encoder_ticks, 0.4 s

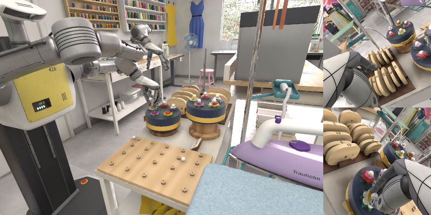R joints 110 6 -83 85 -110 74 -91, 472 269 138, 0 -1 -100, 95 31 -1, 6, tips 17 38 134, 26 61 136, 6 61 136, -11 47 60. L joints -10 78 50 114 -94 96 -167, 402 502 270, 0 0 -100, -100 0 0, 104, tips 9 10 133, 25 -112 135, 6 -113 135, -11 -113 131. Torso joints 581. Base. Camera 831 -468 452, -36 85 -38, 93 37 -5
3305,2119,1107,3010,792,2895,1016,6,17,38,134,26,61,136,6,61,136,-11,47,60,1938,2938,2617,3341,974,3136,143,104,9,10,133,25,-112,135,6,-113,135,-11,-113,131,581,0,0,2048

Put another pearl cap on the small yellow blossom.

3302,2118,1104,3009,789,2892,1018,0,15,52,130,24,54,133,6,55,133,-11,46,60,1938,2938,2616,3341,974,3135,143,104,9,10,133,25,-112,135,6,-113,135,-11,-113,131,581,0,0,2048
